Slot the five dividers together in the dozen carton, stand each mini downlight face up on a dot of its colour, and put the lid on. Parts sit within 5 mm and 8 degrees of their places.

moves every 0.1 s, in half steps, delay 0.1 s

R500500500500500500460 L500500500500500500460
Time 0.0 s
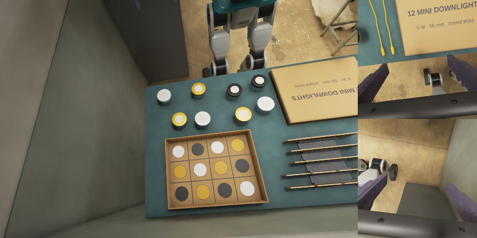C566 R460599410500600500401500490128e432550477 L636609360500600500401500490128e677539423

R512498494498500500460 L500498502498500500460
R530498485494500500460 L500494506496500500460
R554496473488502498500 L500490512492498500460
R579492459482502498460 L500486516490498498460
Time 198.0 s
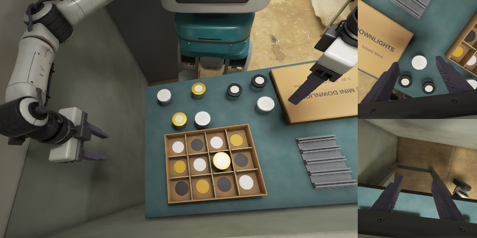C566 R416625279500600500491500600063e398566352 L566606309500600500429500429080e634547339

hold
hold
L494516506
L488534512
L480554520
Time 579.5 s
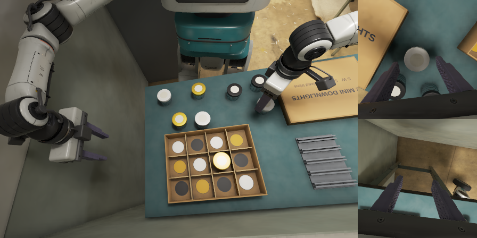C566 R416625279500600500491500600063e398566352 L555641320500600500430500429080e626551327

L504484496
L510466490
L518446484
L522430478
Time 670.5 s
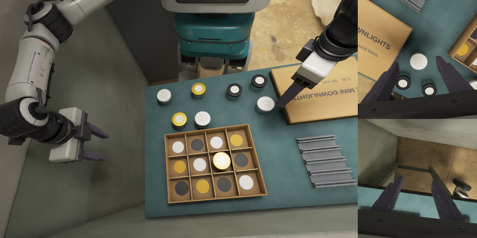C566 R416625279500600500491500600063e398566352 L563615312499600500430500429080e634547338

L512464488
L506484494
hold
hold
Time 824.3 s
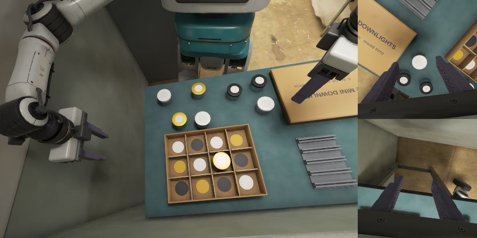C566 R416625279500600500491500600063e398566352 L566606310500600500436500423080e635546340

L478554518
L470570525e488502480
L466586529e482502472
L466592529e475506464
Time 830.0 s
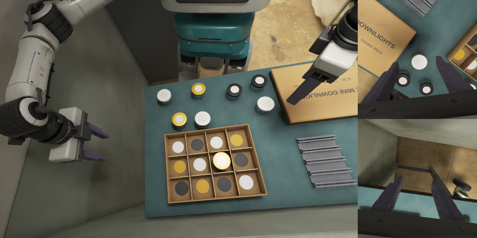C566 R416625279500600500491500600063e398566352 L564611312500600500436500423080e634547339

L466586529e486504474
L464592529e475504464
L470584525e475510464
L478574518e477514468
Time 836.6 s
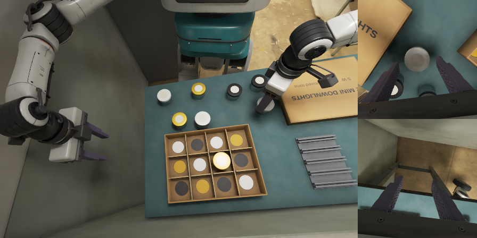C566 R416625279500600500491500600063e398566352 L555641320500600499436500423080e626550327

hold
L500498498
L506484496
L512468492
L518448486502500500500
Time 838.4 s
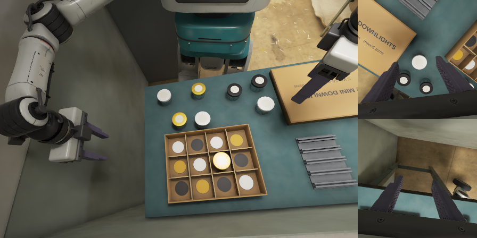C566 R416625279500600500491500600063e398566352 L566606310500600500436500423080e635546340

L486534512
L478554518
L470570523
L466584527e482502472
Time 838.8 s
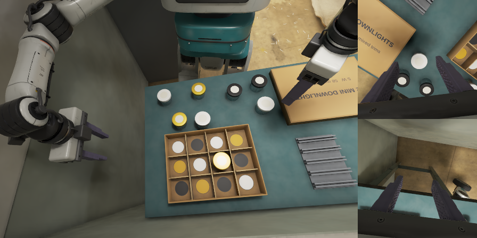C566 R416625279500600500491500600063e398566351 L563615313500600500436500423080e634547338

L466590529e475502466
L470586525e477510464
L478574518e479512468
L488556510e488516478
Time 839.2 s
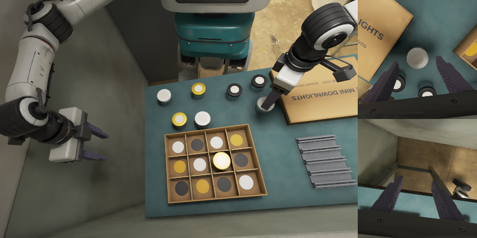C566 R416625279500600500491500600063e398566351 L556634319500600500436501423080e628548331

L494538506e494522486
L498520502
hold
hold
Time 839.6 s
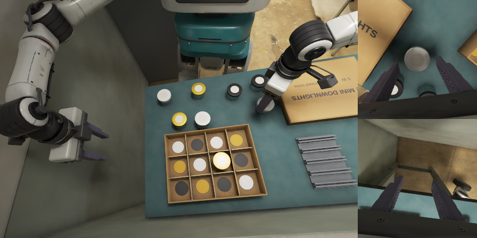C566 R416625279500600500491500600063e398566351 L555641320500600500436500423080e626551327

hold
L504484496
L510466490
L518446484
L524430480
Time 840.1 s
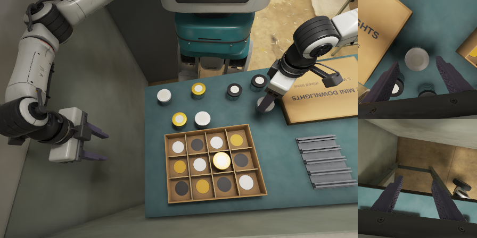C566 R416625279500600500491500600063e398566351 L556637319500600500436500423080e628551329

L530416475
L532406473
L530412477e514484528
L526426480e508482520
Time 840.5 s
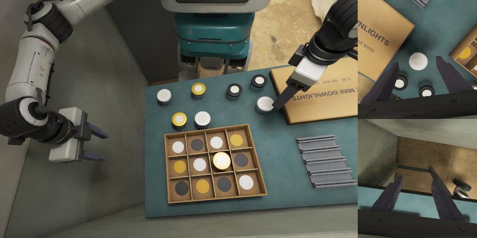C566 R416625279500600500491500600063e398566352 L562619314499600500436500423080e634549337

L520446484
L512464490
L506482496
L502494498
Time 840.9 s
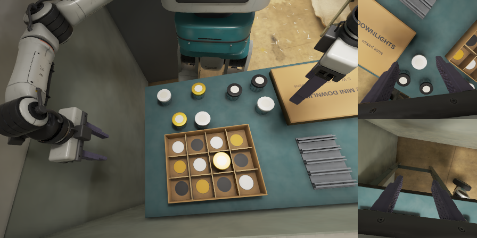C566 R416625279500600500491500600063e398566352 L566607311499600500436500423080e635547340

hold
hold
L494516504
L486534510
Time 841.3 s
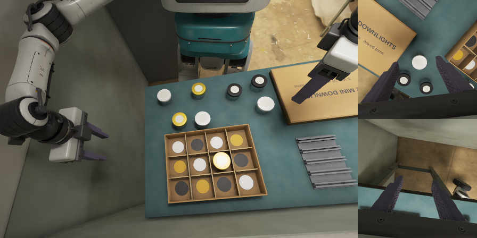C566 R416625279500600500491500600063e398566352 L566606310500600500436500423080e635546340

L476554518
L470570525
L466584529e482504472
L466592529e475504466
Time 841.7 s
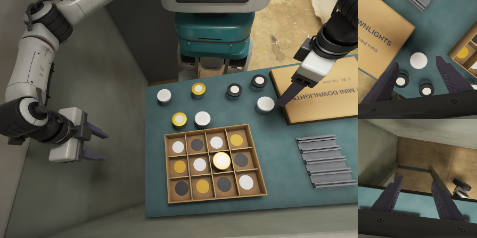C566 R416625279500600500491500600063e398566352 L561619315500600500436500423080e633548337

L470586525
L478574518
L488554510
L494538504
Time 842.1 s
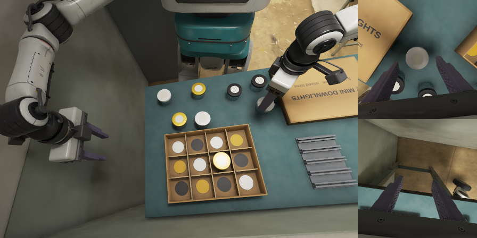C566 R416625279500600500491500600063e398566351 L555637319500600500436501423080e627550329

L498520500
L500506500
hold
hold
L504484496
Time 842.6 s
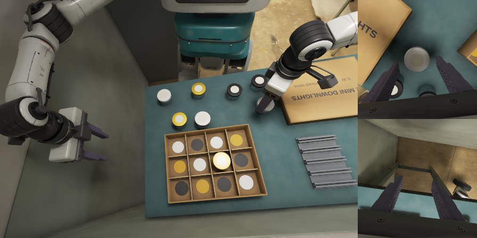C566 R416625279500600500491500600063e398566351 L555641320500600500436500423080e626552327

L510466490
L518446484
L524430482e525484536
L530414475e527482540
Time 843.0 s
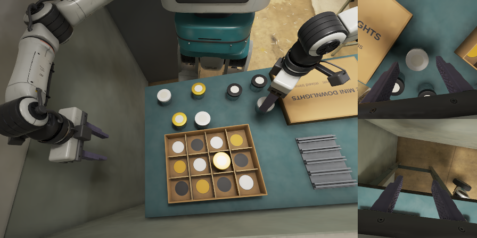C566 R416625279500600500491500600063e398566351 L557634318500600500436500423080e629550331

L532406473e523486536
L530412475e514488526
L526426480e508488518
L520446484
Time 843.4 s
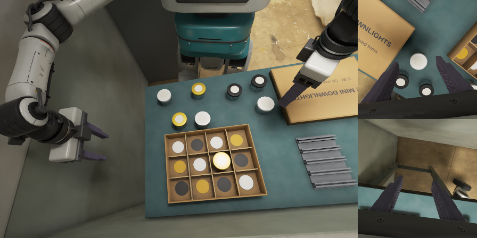C566 R416625279500600500491500600063e398566352 L563614313499600500436499423080e634548339

L512464490
L506482496
L502494498
hold
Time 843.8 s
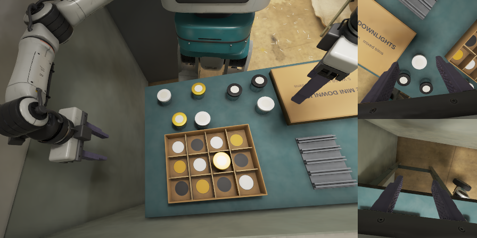C566 R416625279500600500491500600063e398566352 L566606310500600500436500423080e635546340

hold
L494516504
L486534510
L478554518
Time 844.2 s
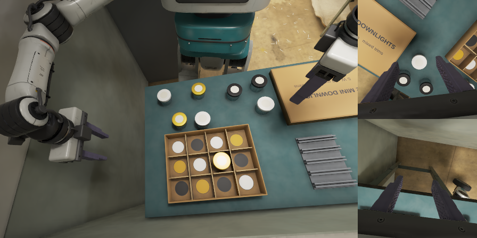C566 R416625279500600500491500600063e398566351 L565608311500600500436500423080e635546340

L470570525
L466584529e482504472
L465592531e475504464
L470586525e475510464
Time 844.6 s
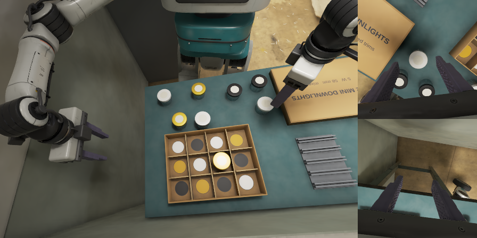C566 R416625279500600500491500600063e398566351 L559624316501600500436501423080e632547335

L478574518
L488556510
L494538504
L498520500
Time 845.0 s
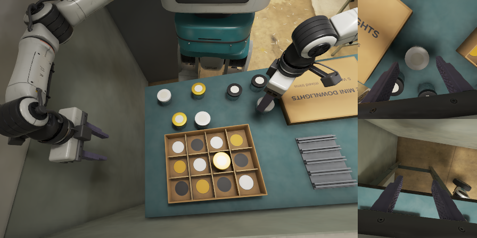C566 R416625279500600500491500600063e398566351 L555639320500600500436500423080e627550328

hold
hold
hold
L504484496
L512466492
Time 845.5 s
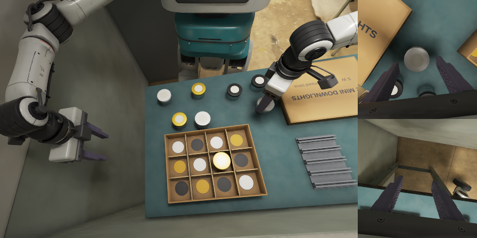C566 R416625279500600500491500600063e398566351 L555641320500600500436500423080e626551327

L518446486
L524430480
L530416475e523482538
L532406473
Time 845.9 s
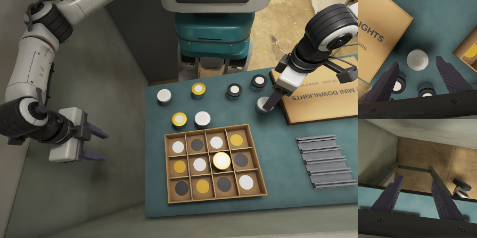C566 R416625279500600500491500600063e398566351 L558630317500600500436500423080e631550333

L528412476
L526426480
L520444484
L512464490
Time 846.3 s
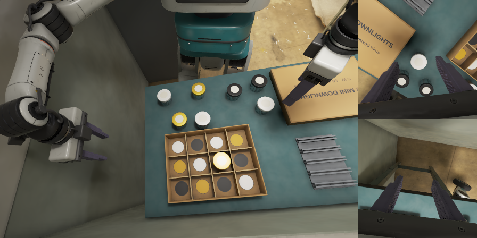C566 R416625279500600500491500600063e398566352 L565611312499600500436500423080e635547340

L506482496
hold
hold
hold
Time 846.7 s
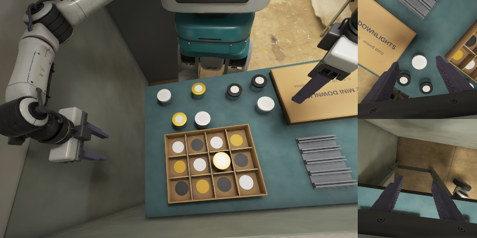C566 R416625279500600500491500600063e398566352 L566606310500600500436500423080e635546340

L494516504
L486534510
L476554518e494500488
L470570525498500500500e488500482
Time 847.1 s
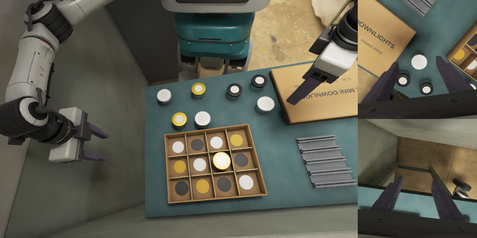C566 R416625279500600500491500600063e398566352 L564611312500600500436500423080e634547339

L466584529e482504472
L465592531e475508462
L472586524e477512464
L480574518
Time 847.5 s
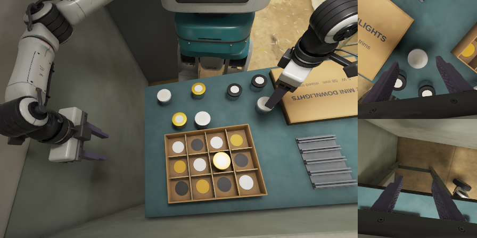C566 R416625279500600500491500600063e398566351 L557629318501600500436500423080e630547333

L488556510
L494538504
L498520502
hold
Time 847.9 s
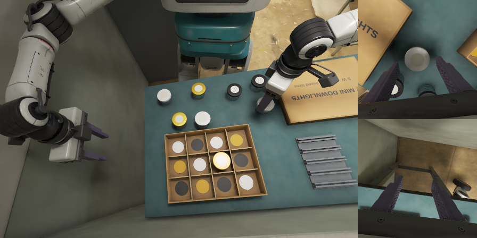C566 R416625279500600500491500600063e398566351 L555641320500600499436500423080e626550327

hold
hold
hold
L504484494
L510468490
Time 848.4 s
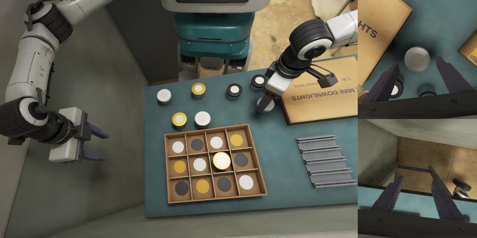C566 R416625279500600500491500600063e398566352 L555640320500600499436500423080e626551327

L518448486
L524430482
L530414475e525484540
L532406473e521484536
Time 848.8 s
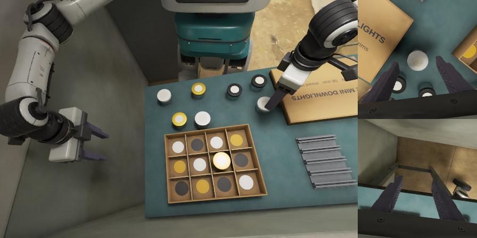C566 R416625279500600500491500600063e398566352 L559627316500600499436499423080e631549333

L530412475e514486528
L526424480
L518444486
L512464490
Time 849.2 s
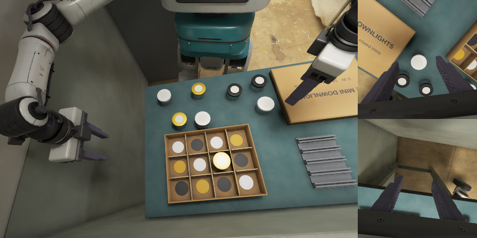C566 R416625279500600500491500600063e398566352 L565609311499600499436499423080e635547340

L506482494
hold
hold
L500502500
hold
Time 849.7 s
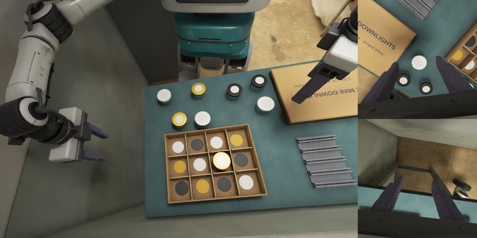C566 R416625279500600500491500600063e398566352 L566606310500600499436500423080e635546340

hold
L494516506
L486532512
L478552518
L470570525
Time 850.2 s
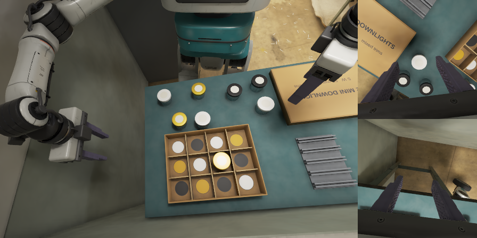C566 R416625279500600500491500600063e398566352 L565609311500600499436500423080e635546340

L466586529e482502472
L466592529e473502464
L472586524e473510464
L478574516502500502500e479516468
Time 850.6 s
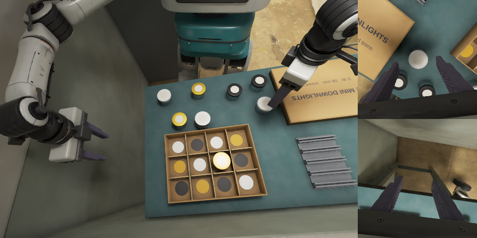C566 R416625279500600500491500600063e398566351 L558627317501600499436500423080e630547333

L488556510e486516478
L494538504
L498520502
hold
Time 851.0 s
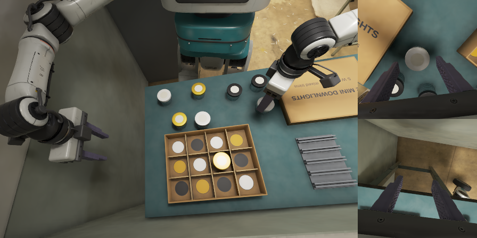C566 R416625279500600500491500600063e398566351 L555640320500600500436501423080e626550327

hold
hold
L506484496
L512466490
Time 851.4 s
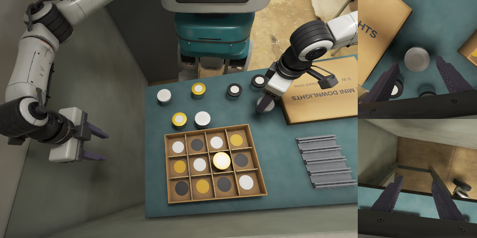C566 R416625279500600500491500600063e398566352 L555641320500600500436500423080e626550327

L516446484
L522430482
L530414475
L532406473e521484536
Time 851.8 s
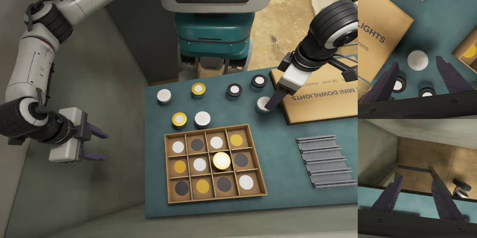C566 R416625279500600500491500600063e398566352 L559627316500600500436500423080e631549333

L530412475e514484528
L526426480e506486518
L520446484500500498500
L512464490
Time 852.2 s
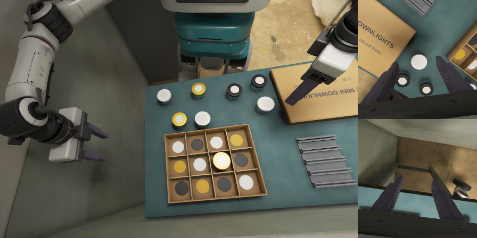C566 R416625279500600500491500600063e398566352 L565609311499600500436500423080e635547340

L506482496
L502494498
hold
hold
L494516504
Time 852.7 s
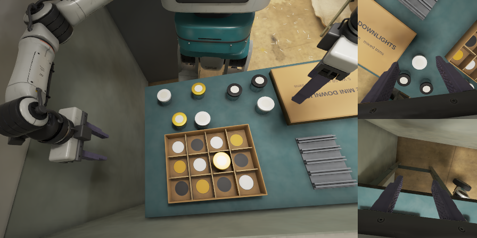C566 R416625279500600500491500600063e398566352 L566606310500600500436500423080e635545341

L486534510
L478554518
L470570525
L466584529e482504472
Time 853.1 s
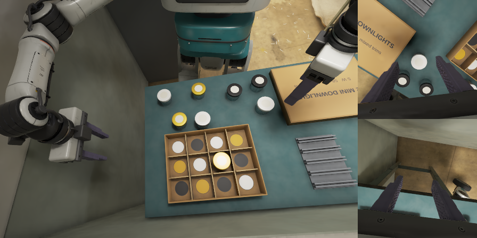C566 R416625279500600500491500600063e398566352 L564613312500600500436500423080e634546339

L464592529e475502464
L470586525
L478574518
L488556510
